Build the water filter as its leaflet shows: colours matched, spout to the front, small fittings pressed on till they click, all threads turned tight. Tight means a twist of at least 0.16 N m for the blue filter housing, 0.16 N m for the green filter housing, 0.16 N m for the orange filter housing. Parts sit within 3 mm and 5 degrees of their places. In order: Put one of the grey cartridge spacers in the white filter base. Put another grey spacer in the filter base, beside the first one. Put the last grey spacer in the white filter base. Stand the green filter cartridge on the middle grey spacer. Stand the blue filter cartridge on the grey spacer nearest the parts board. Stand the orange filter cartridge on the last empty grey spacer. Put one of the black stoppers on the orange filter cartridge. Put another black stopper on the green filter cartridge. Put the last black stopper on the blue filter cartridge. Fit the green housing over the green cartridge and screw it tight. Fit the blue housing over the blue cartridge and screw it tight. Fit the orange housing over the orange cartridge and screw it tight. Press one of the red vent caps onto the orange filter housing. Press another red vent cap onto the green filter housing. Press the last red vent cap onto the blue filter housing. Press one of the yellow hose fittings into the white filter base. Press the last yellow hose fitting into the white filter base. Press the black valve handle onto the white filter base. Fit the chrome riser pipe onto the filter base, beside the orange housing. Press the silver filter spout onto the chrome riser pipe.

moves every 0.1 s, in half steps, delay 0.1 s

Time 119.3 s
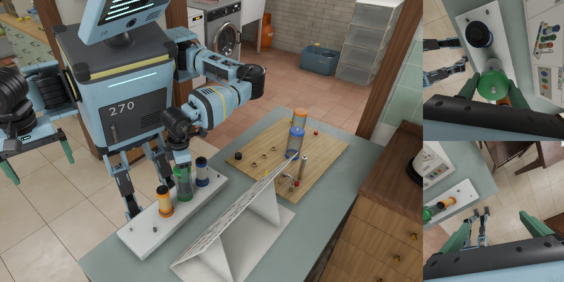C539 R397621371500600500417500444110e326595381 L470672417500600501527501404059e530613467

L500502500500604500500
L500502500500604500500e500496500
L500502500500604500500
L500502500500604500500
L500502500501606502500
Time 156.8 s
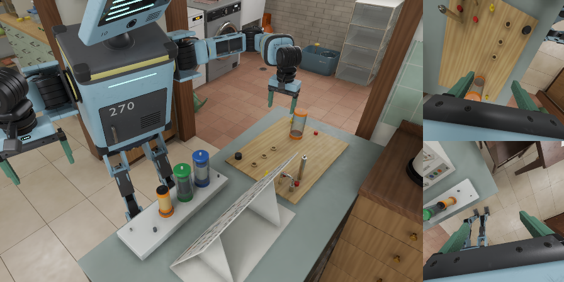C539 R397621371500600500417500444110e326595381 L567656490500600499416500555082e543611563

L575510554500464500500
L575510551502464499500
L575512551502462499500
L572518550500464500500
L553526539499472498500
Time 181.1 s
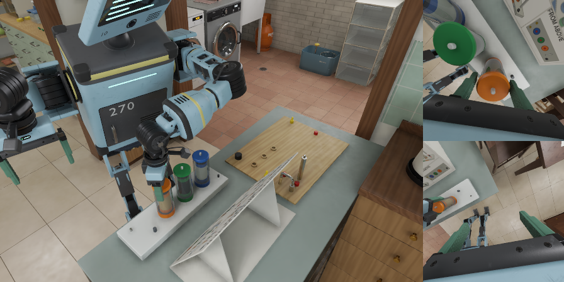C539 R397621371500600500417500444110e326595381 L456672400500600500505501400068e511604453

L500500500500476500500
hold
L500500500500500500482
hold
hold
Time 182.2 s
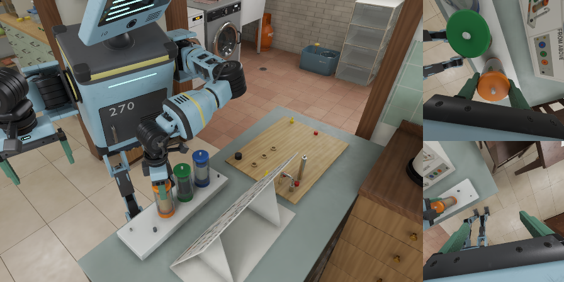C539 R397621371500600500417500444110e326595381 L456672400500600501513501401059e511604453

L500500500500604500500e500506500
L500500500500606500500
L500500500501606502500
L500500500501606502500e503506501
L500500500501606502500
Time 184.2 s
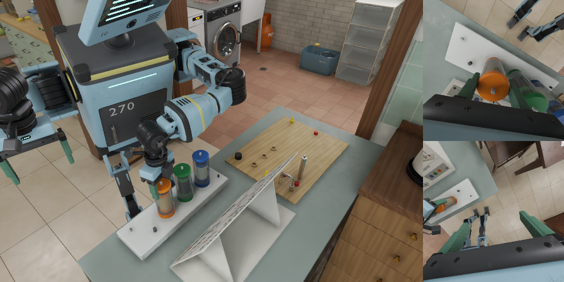C539 R397621371500600500417500444110e326595381 L455673400499600500549501587059e512610453

L503500501502554499500
L502500499502554499500
L502500499502554499500
L502500499502554499500e496496498
L502500499502554499500
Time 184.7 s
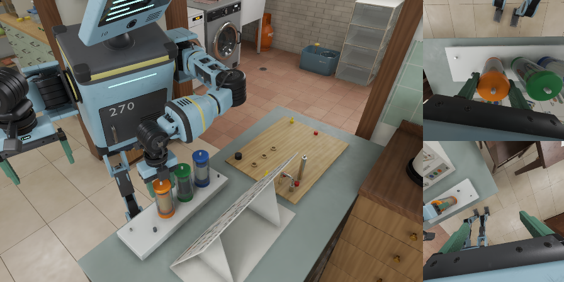C539 R397621371500600500417500444110e326595381 L455673400499600500585501552059e513612453

L502500499502554499500
L502500499502552499500
L500500500500492500500
hold
hold
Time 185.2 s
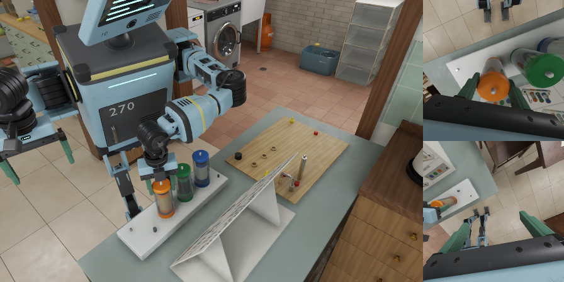C539 R397621371500600500417500444110e326595381 L455673400499600500595501531059e513612453

hold
hold
L500500500500498500512
hold
hold
L500500500500498500500
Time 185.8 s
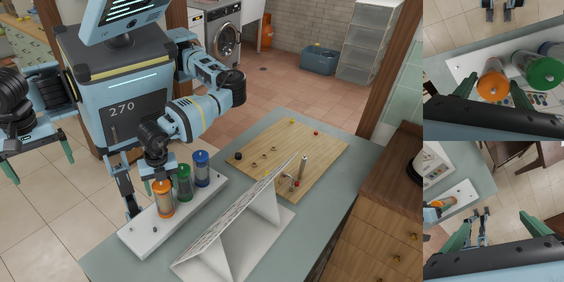C539 R397621371500600500417500444110e326595381 L455673400499600500594501533071e513612453

L500496500
L500472500500500500500
L501444502e501464502
L506416508500496500500e508448509
L516406520499488498469e519446518
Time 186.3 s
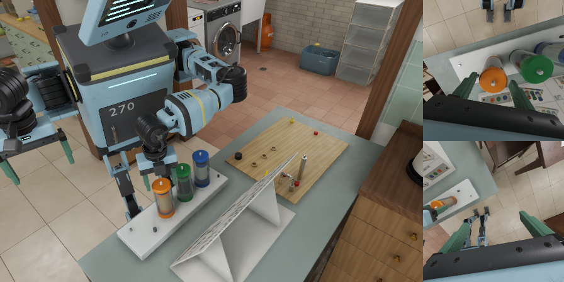C539 R397621371500600501417500444110e326595381 L456665401499600500594501534071e513608453

L536424543497480499500e545456538
L557454567497472499500e568472558
L571484580499468498500e576486570
L576504581499468498500e575496575
L580520576499466498500e571506580
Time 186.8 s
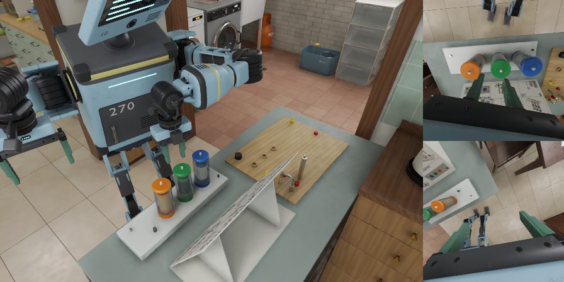C539 R397621371500600500417500444110e326595381 L469651416501600497584501554040e526598465

L584528571499466498500e567514585
L587530565498466497500e559514588
L591532560499464496500e552516588
L595530552499462496500
L597532548498464497500
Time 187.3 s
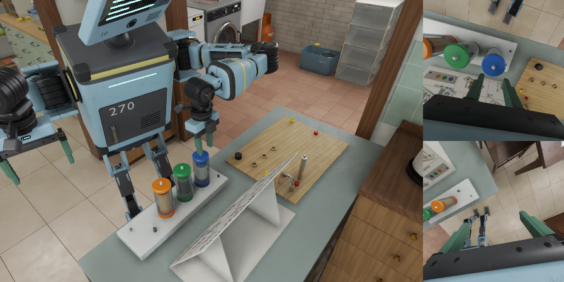C539 R397621371500600501417500444110e326595381 L492658433504600496562501578040e543601488

L602532540498464497500
L604532533499462496500
L605532523499462496500e515514569
L606532518499464496500e510510558
L608530510499464496500
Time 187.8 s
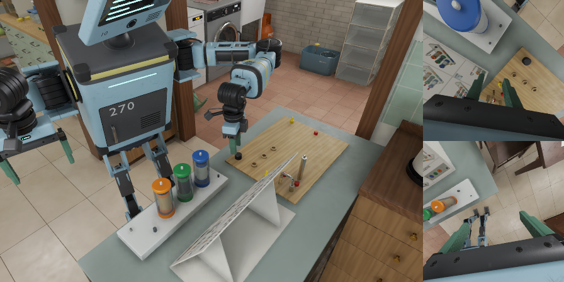C539 R397621371500600500417500444110e326595381 L520667442509600496532501595040e551607511

L609530501499464496500
L609530494499464496500
L609530490501464494500
L607530483501466494500
L604528476499468496500e497506473
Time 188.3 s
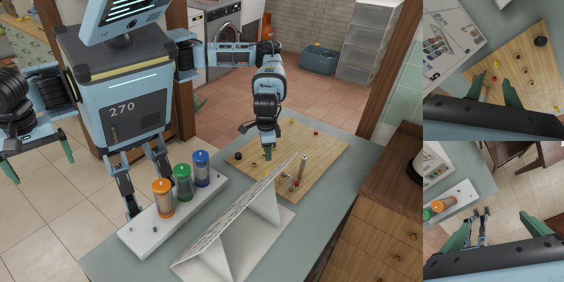C539 R397621371500600500417500444110e326596381 L549675441513599500499500600040e552611518

L603532470499468496500
L599538467499468496500
L579562471501472497500
L558576475499478496500
L530572484501486497500
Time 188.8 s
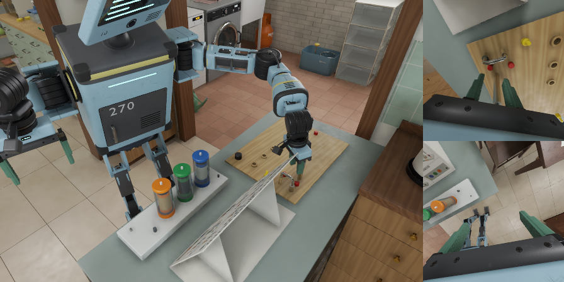C539 R397621371500600500417500444110e326595381 L574687434514599505471500596040e550616507

L508554494
L498528497499500498500
hold
hold
L499502498
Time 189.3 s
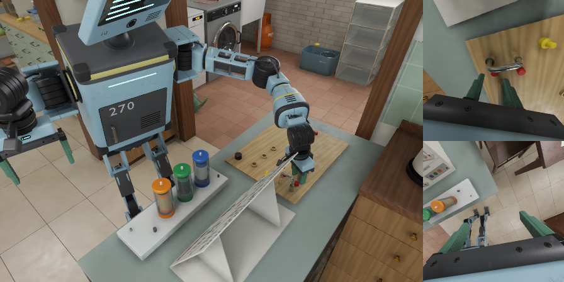C539 R397621371500600500417500444110e326595381 L576697433515599505467500594040e549622502

L499504498
L500518500
L498532501500502500500e498508494
L498538501
L500528500
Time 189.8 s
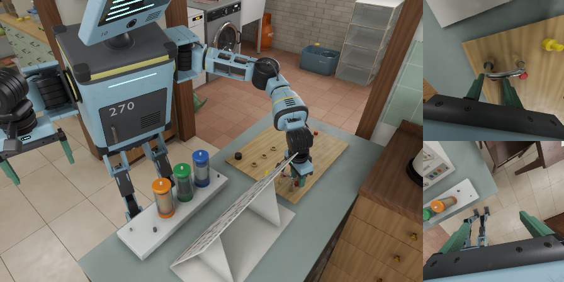C539 R397621371500600501417500444110e326595381 L576702433515599505468500595040e548623501

L501516502
hold
hold
L499500498500500500467
hold
L500500500
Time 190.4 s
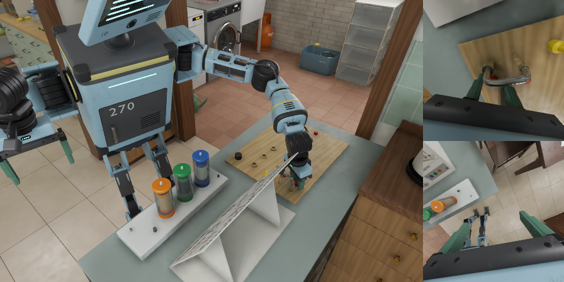C539 R397621371500600500417500444110e326595381 L576705433515599505468500595039e548625500

hold
hold
hold
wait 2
L500472500
L500442500
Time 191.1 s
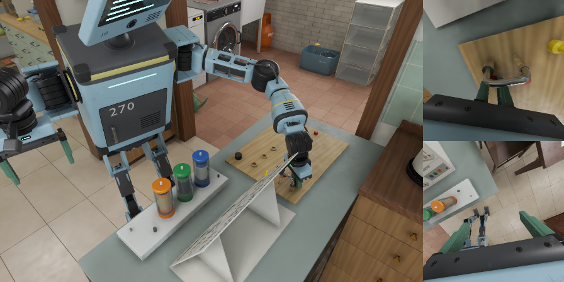C539 R397621371500600500417500444110e326595381 L576704433515599505468500595017e548625500

L502412499
L500400500
L497390499e506448516
L492392498500500500500e504448509
L479394495e502452506
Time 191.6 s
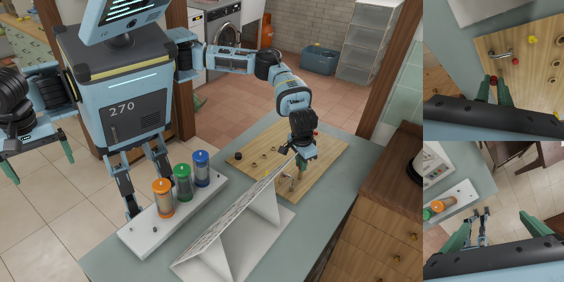C539 R397621371500600500417500444110e326595381 L576679433516599505468501595017e550615505

L464402490e499458498
L444410482
L427424477
L412444477
L403458474
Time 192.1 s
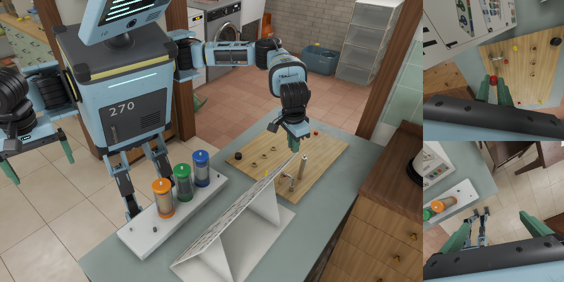C539 R397621371500600500417500444110e326595381 L562655429516599505468501595017e549604504

L399474472e488478467
L395484469
L393492470
L393498470
L395504469e476494446
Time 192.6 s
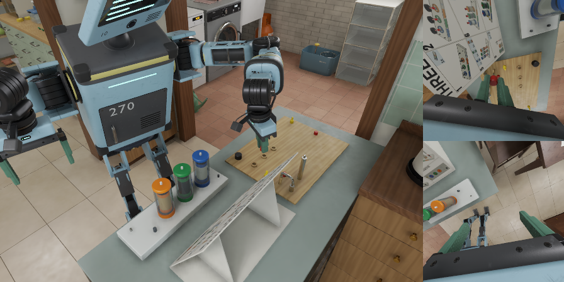C539 R397621371500600500417500444110e326595381 L534650422516599505468500595017e546599495

L395508469e471492442
L395510469e467496440
L393512470e463500438
L394512472e459502436
L393510470e452498436
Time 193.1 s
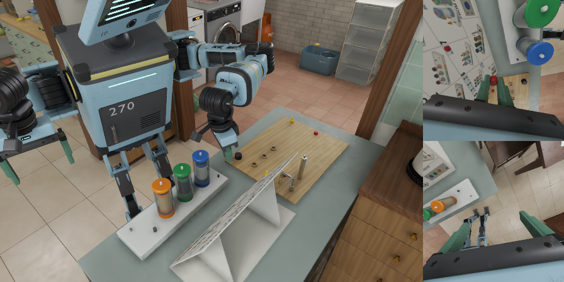C539 R397621371500600500417500444110e326595381 L506652414516599505468500595017e538598479

L395510469
L395508469
L394514472
L395512469
L395512469e426502444
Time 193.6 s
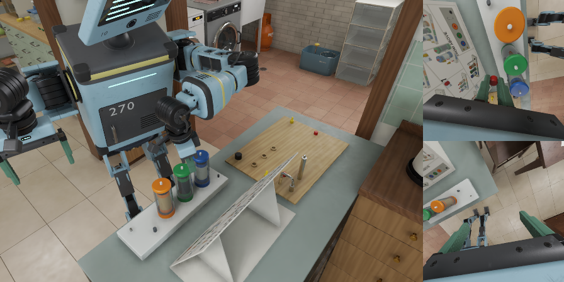C539 R397621371500600500417500444110e326595381 L477655406516599506468500595017e523599462

L399510472e426500451
L418508478
L444504485
L473502492
L492502498
